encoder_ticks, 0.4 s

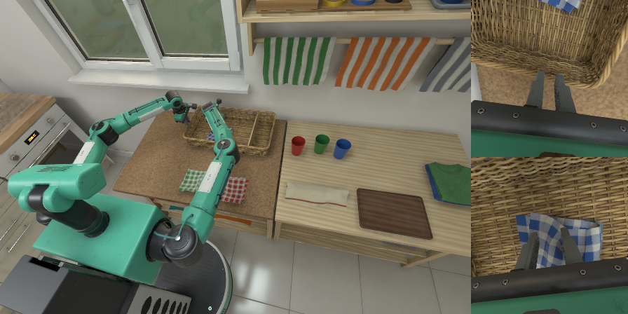R joints 86 6 -100 42 82 -63 40, 860 -75 57, 37 1 -93, 0 -100 -1, 32. L joints 89 15 -88 61 82 -85 -44, 772 87 137, 16 0 -99, -99 0 -16, 16. Torso joints 542. Base. Camera -34 -526 1038, 55 23 -80, 25 -96 -11
3031,2118,912,2523,2977,1334,2502,32,3063,2222,1050,2742,2977,1080,1543,16,542,0,0,2048

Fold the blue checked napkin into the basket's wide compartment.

3025,2120,913,2519,2975,1340,2498,32,3063,2222,1050,2741,2977,1080,1543,16,542,0,0,2048
